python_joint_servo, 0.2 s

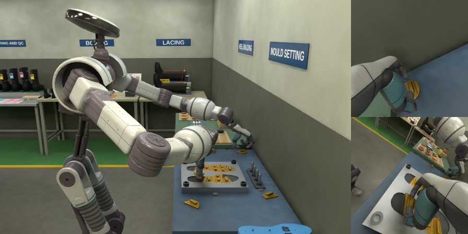R joints 74 47 -84 110 82 -55 -31, 535 -65 879, -2 -10 -99, 1 99 -10, 16, tips 24 32 133, 26 83 135, 9 55 79. L joints 67 46 -65 76 41 -52 45, 844 374 846, 0 0 -100, -99 -15 0, 26, tips 24 -26 133, 25 -91 135, 8 -54 93. Torso joints 540. Base. Camera 439 -1426 1547, -2 97 -26, 100 1 -1
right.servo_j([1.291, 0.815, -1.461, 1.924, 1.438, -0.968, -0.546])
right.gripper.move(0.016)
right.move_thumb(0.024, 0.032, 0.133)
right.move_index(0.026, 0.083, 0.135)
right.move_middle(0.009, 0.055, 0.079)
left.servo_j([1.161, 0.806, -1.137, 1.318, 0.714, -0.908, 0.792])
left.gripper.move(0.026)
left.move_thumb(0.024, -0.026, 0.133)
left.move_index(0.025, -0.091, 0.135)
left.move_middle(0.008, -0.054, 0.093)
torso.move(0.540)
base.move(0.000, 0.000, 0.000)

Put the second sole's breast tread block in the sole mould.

right.servo_j([1.279, 0.817, -1.459, 1.920, 1.447, -0.956, -0.560])
right.gripper.move(0.001)
right.move_thumb(0.026, 0.048, 0.127)
right.move_index(0.029, 0.066, 0.127)
left.move_thumb(0.024, -0.025, 0.133)
